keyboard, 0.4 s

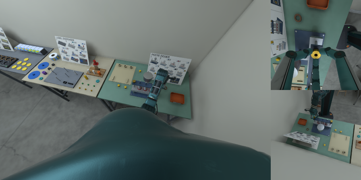R 218 697 438, 0 100 1, -59 1 -81, 23, tips 0 -19 152, 17 10 151, -17 10 152. Base. Camera 902, 0 87 49, 100 0 0

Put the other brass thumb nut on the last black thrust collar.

> w1 e34 x15
